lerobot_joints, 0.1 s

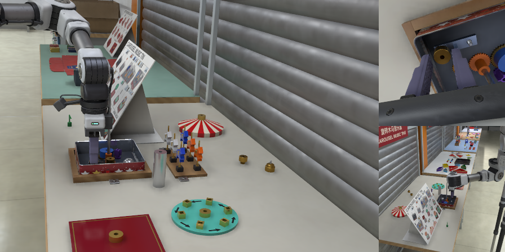R joints -43 91 107 126 99 75 -80, 598 -117 53, -1 0 -100, 5 100 0, 29. Torso joints 677. Base. Camera 496 -1215 509, 29 90 -31, 96 -28 7
{"j1.pos": -43.3, "j2.pos": 91.3, "j3.pos": 107.5, "j4.pos": 125.8, "j5.pos": 99.1, "j6.pos": 75.3, "j7.pos": -80.4, "grip.pos": 27, "t1.pos": 676.9, "forward.pos": 0.0, "left.pos": 0.0, "turn_left.pos": 0.0}

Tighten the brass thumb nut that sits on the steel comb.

{"j1.pos": -44.0, "j2.pos": 88.7, "j3.pos": 106.7, "j4.pos": 125.7, "j5.pos": 101.1, "j6.pos": 77.5, "j7.pos": -105.7, "grip.pos": 27, "t1.pos": 679.0, "forward.pos": 0.1, "left.pos": 0.2, "turn_left.pos": 0.0}
